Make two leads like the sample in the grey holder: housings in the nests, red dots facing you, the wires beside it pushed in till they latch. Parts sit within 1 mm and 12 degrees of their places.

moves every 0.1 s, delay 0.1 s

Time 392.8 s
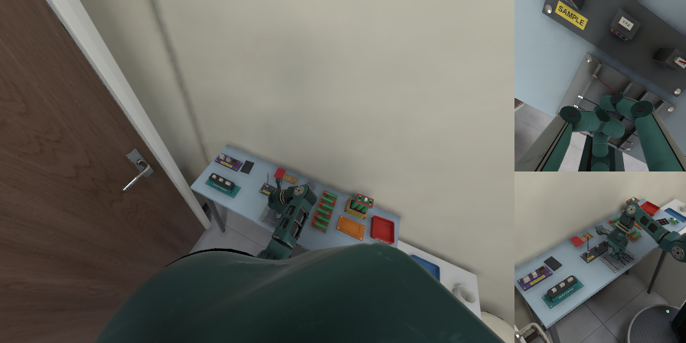C555 R521697334493600506589508455009t500521620i507504650m492504651e508643265 E465555

R503490501505490487500
R503491501505490485500
R502493501505490485500
R503494501505489485500
R504496500505489485500
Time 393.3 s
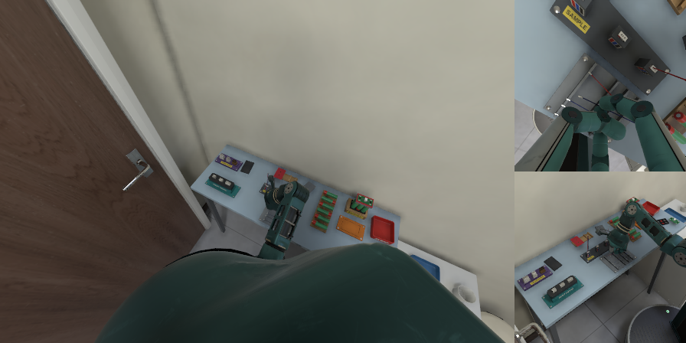C555 R524693335517597516595488472009t500522618i507504650m492504651e503645261 E465555

R503496500506489485500
R503496501505489485500
R503496501505489485500
R504497501505489485500
R504498501505489485500
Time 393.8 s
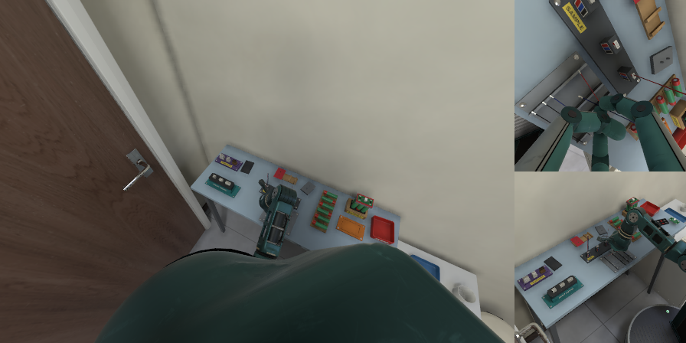C555 R526690336538587531592463489009t500522618i507504650m492504651e499647254 E465555

R504497501505489485500
R504497501504489485500
R504497502504489485500
R504496502505490485500
R504496502505490486500
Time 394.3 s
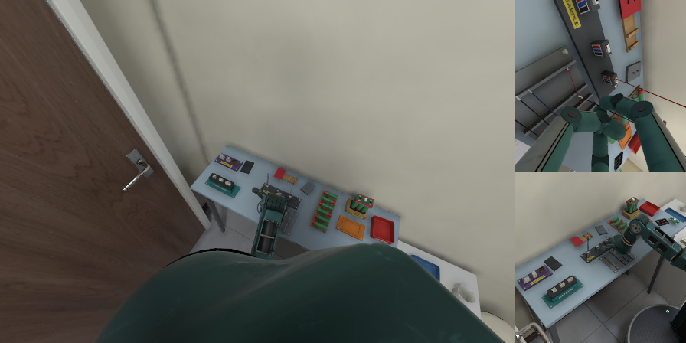C555 R529688337553570548579439503009t500522618i507504650m492504651e496648246 E465555

R504496502504489485500
R504497502504489485500
R504497501504489485500
R504497502504489485500
R504497502505489485500
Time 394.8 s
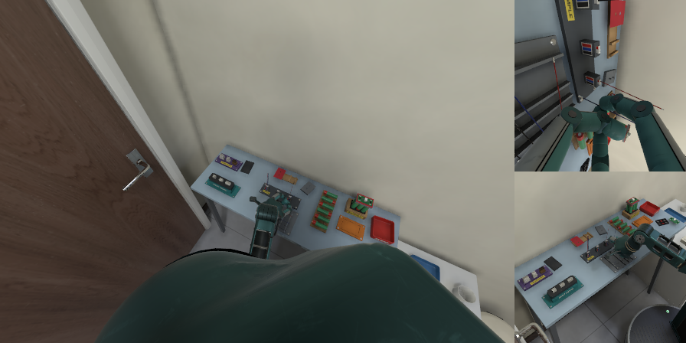C555 R531685339558550564557419512009t500522618i507504650m492504651e494648239 E465555

R504497503504490485500
R505498504504490484500
R505498505504490484500
R506500506503490485500
R506501508503490485500
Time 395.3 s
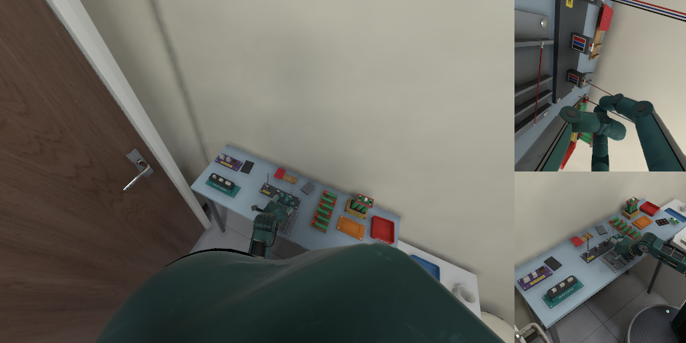C555 R534684341556530577532406513009t500522618i507504650m492504651e493648234 E465555

R506503508503491486500
R507506510502493489500
R508507513502495493500
R508506513501497496500
R506505511
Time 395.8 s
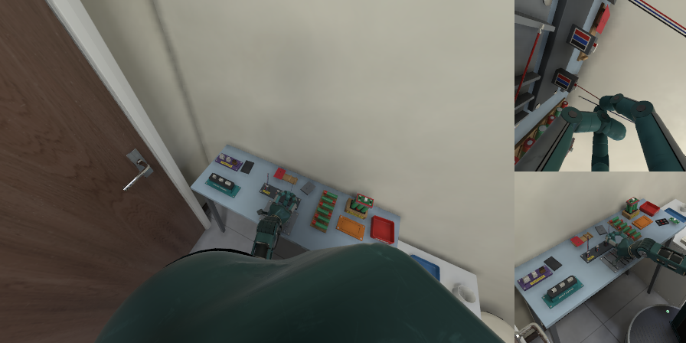C555 R537686347548514587507401512009t500522618i507504650m492504651e493648238 E465555

R504502507
hold
hold
hold
hold
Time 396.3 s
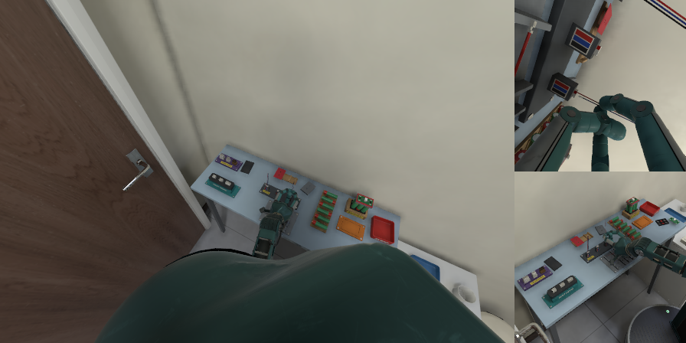C555 R539686350548514587507401512009t500522618i507504650m492504651e494648240 E465555

hold
hold
R500500499502500499500
R500500499504500498500
R500501499
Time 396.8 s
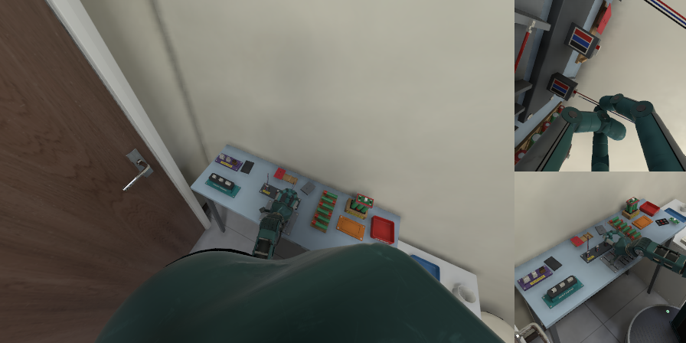C555 R539686349548512587506401510009t500522618i507504650m492504651e494648239 E465555

hold
hold
hold
hold
R499501500
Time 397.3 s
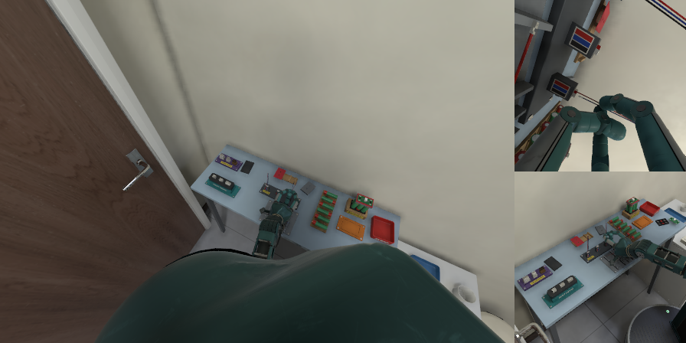C555 R539687349548510587505400508009t500522618i507504650m492504651e494648239 E465555

R499502501
hold
hold
hold
hold
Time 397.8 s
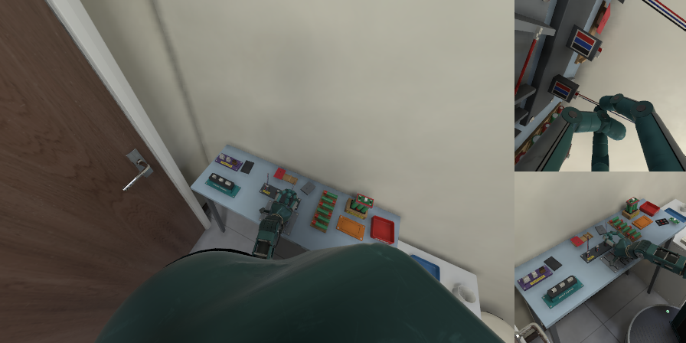C555 R539687350548510587505400508009t500522618i507504650m492504651e494648239 E465555

hold
R500501500
R500502500
hold
hold
R498500500
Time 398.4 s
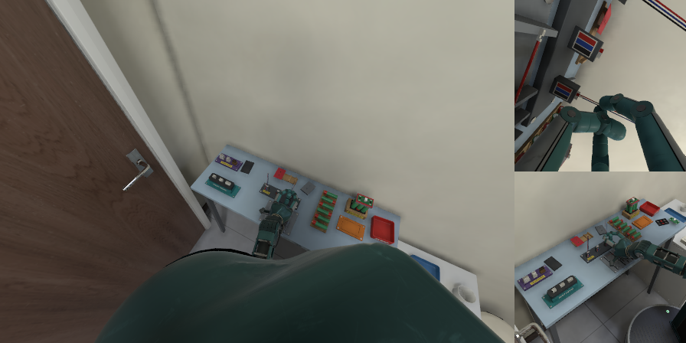C555 R539688350548510587505400508009t500522618i507504650m492504651e494648239 E465555

R497500499
R496500499
R496501499
hold
R499500499
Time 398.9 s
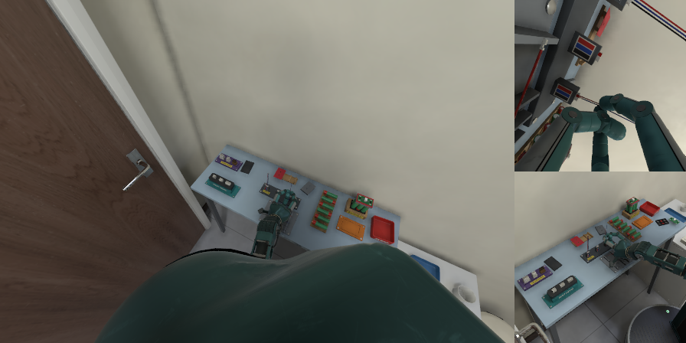C555 R537688349548510587505400508009t500522618i507504650m492504651e494648239 E465555

hold
hold
R501500501
R503500501
R504500501
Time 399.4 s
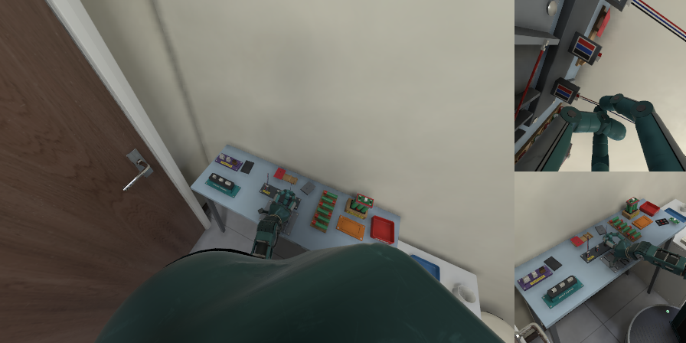C555 R537688349548510587505400508009t500522618i507504650m492504651e494648239 E465555

R503500500
R502500500
hold
hold
hold
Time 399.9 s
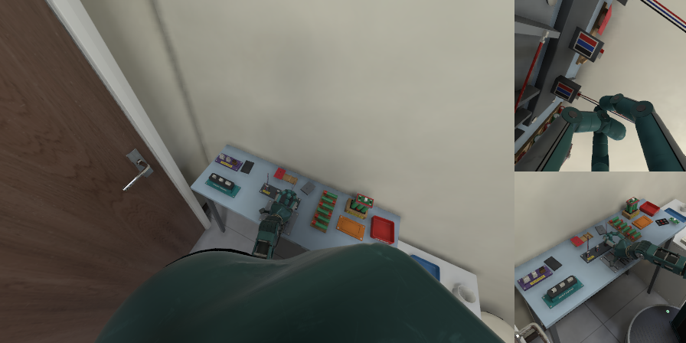C555 R538688349548510587505400508009t500522618i507504650m492504651e494648239 E465555

R500501500
hold
hold
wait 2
R501501501
hold
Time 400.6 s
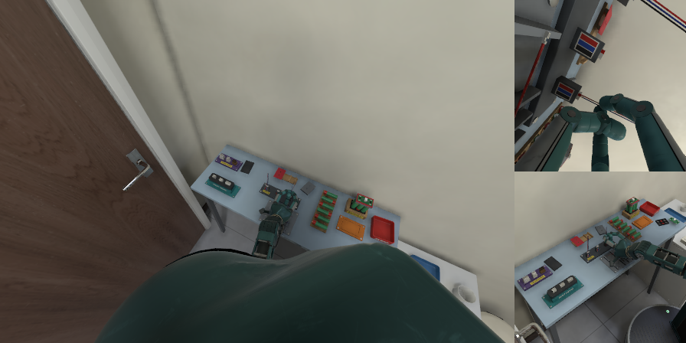C555 R538688349548510587505400508009t500522618i507504650m492504651e494648239 E465555

R501501501
hold
R500501500
hold
hold
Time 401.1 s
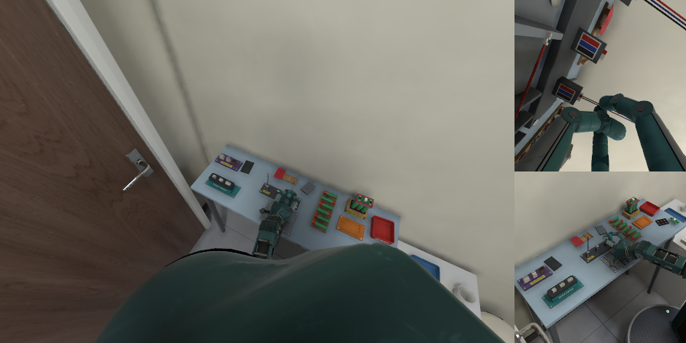C555 R539689350548510587505400508009t500522618i507504650m492504651e494648240 E465555

hold
R500501500
hold
R501502500
hold
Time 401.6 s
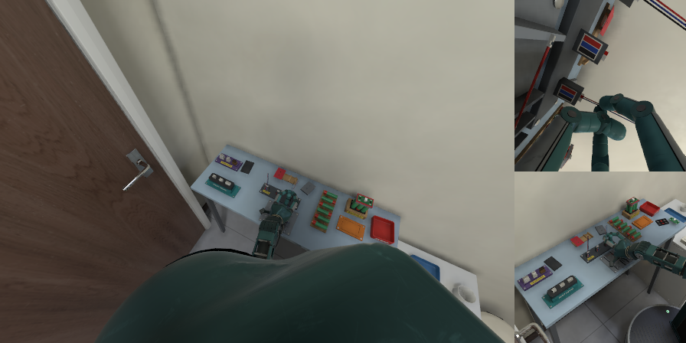C555 R539689350548510587505400508009t500522618i507504650m492504651e494648240 E465555

R501501501
hold
R501500500
hold
hold
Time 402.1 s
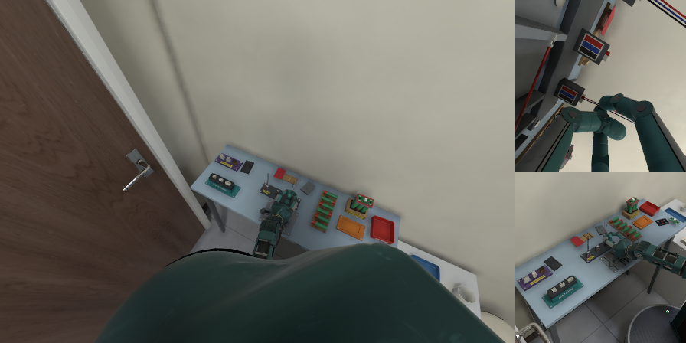C555 R539689350548510587505400508009t500522618i507504650m492504651e494648240 E465555

R500501499
R499501498
hold
hold
R499501500
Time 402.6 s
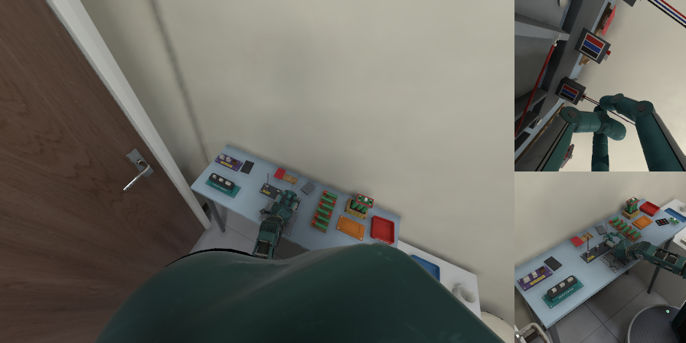C555 R539689350548510587505400508009t500522618i507504650m492504651e494648240 E465555

R499501501
hold
R500500502
R501501502
R501501501
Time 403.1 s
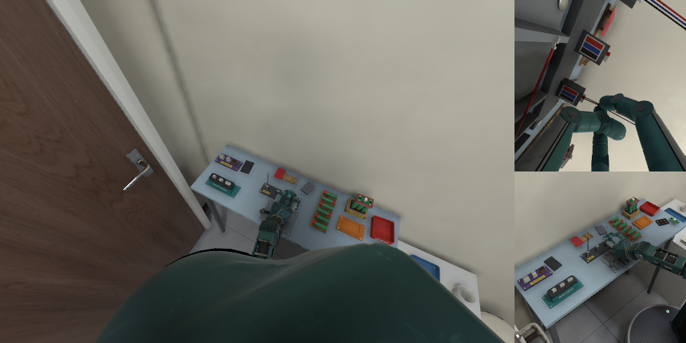C555 R539689350548510587505400508009t500522618i507504650m492504651e494648241 E465555

R501500499
hold
hold
hold
Rt500500499i502501500m498501500
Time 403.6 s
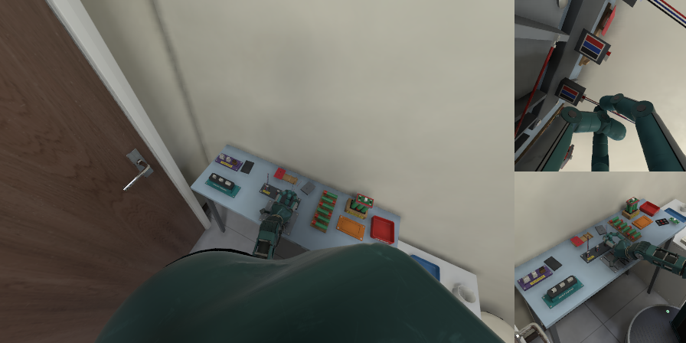C555 R539690350548510587505400508009t500522618i507504650m492504651e494648240 E465555

hold
Ri502501500m498501500
R500500500t500500501i502501500m498501500
Rt500500502i502501500m498501500
Rt500500501
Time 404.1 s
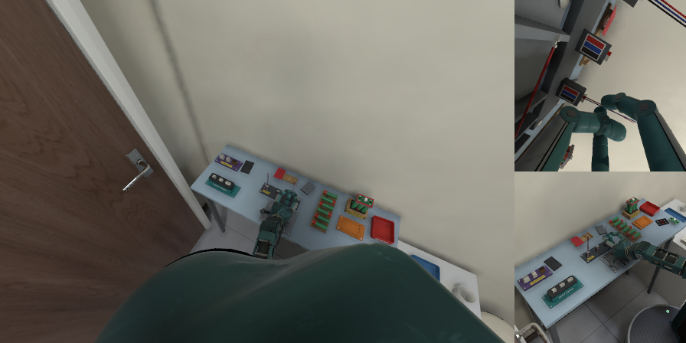C555 R539690350548510587505400508013t500522618i509505651m490506651e494648240 E465555

Rt500499500
Rt500499500
Rt500499500i499500501m501499501
Rt500500499m502499500
Rm502499500
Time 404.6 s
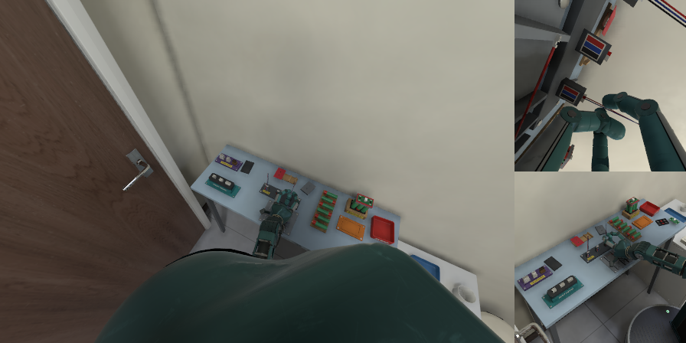C555 R539690350548510587505400508014t500521619i510506651m489506651e494648240 E465555

Rt500501499i500500501m500500501
R499500499
R494498490500501501500t500500501
R490495482500502503500
R490493483499505508500t500500502
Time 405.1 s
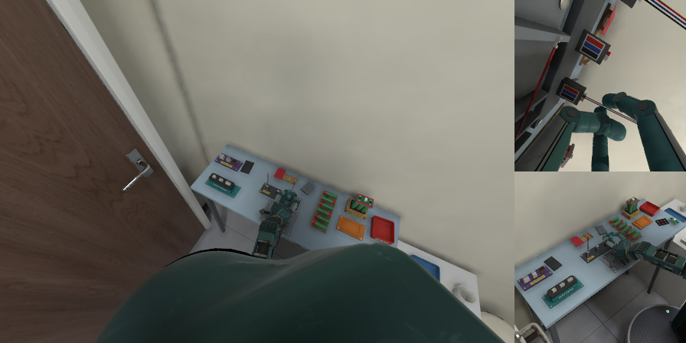C555 R537689347549511587506401509014t500522618i510506652m489506652e493648236 E465555

R492492488497508512500t500500502
R493493491497509514500t500500503
R493495493497510515500t500500503
R493497493496510516500t500500503
R493497493496510516500t500500502
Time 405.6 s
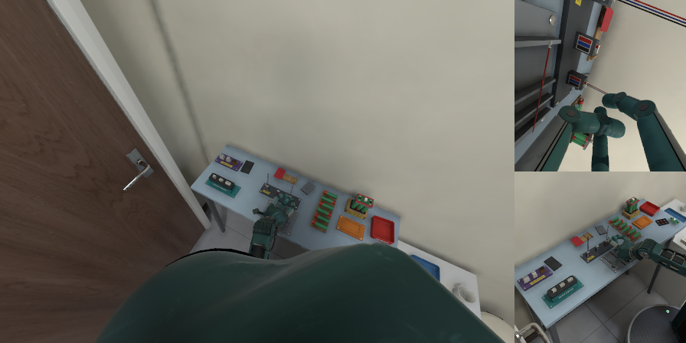C555 R533686340557528577532406511014t500522622i510506652m489506652e493648233 E465555

R494499493496510515500t500500499
R494500494496510514500
R494502495496511514500
R494503495496511515500t500500501
R494503495496511515500
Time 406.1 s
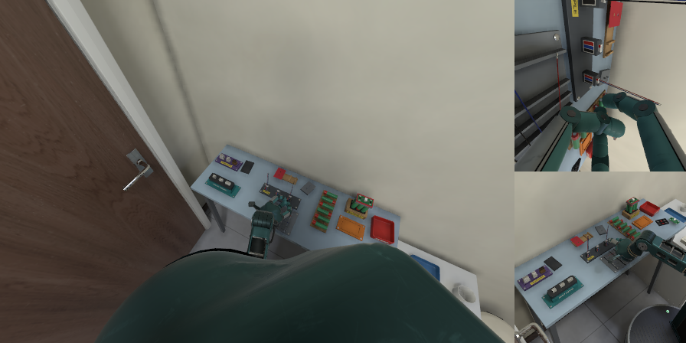C555 R530687336560550562558419508014t500522622i510506652m489506652e494648238 E465555

R494503495496511515500t500500502
R494503495496510515500
R494502496496510515500t500500498
R494502495495510514500t500500498
R494502495495511515500
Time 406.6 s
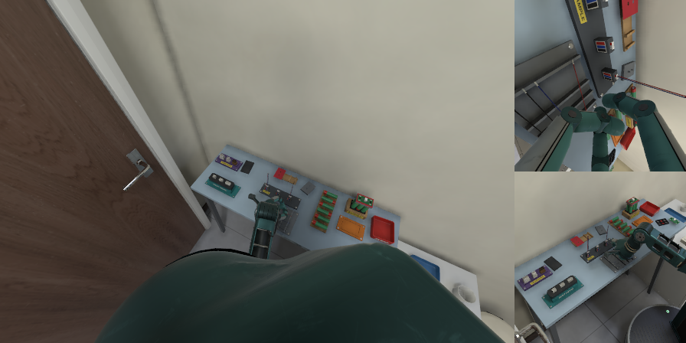C555 R526689333554570546579439500014t500522622i510506652m489506652e495648244 E465555

R494502494495511515500t500500501
R494501494495510515500t500500502
R494501494495510515500t500500502
R494501495496511515500
R494501494496511514500t500500498
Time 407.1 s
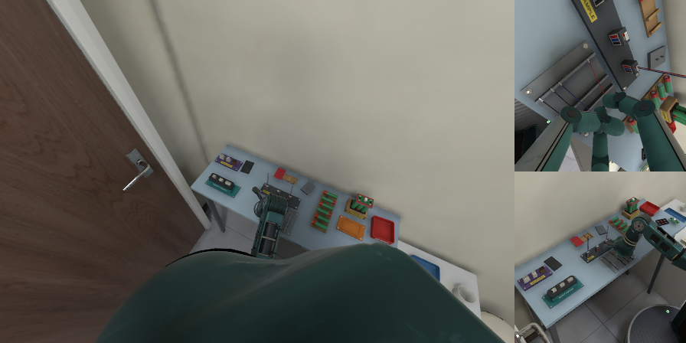C555 R523690330541586531591461489014t500522624i510506652m489506652e496648248 E465555

R494501494495510514500t500500498
R494501494495510515500
R494501494495510515500
R494502494495510515500t500500502
R495503494495510515500
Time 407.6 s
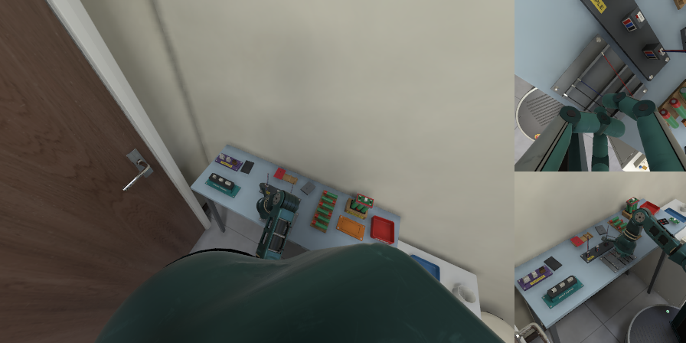C555 R519691326520597517595485473014t500522622i510506652m489506652e499647252 E465555

R495503494495510514500
R495504494496509513500t500500498
R495505495497508511500t500500498
R496506495497507509500
R498509497498504506500t500500501
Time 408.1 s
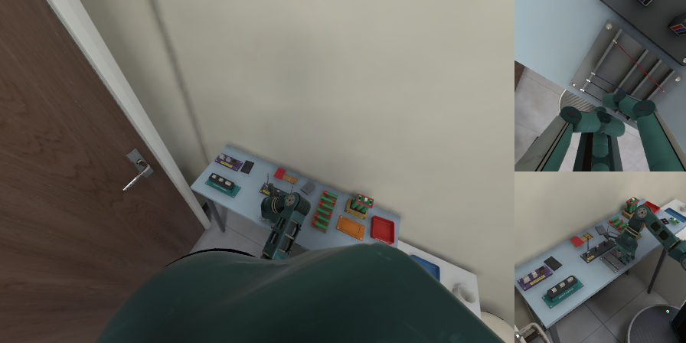C555 R515694322496600506589507455014t500522622i510506652m489506652e502647254 E465555

R499511499499502504500t500500502
R499507499
hold
R500500500t500500498
Rt500500498
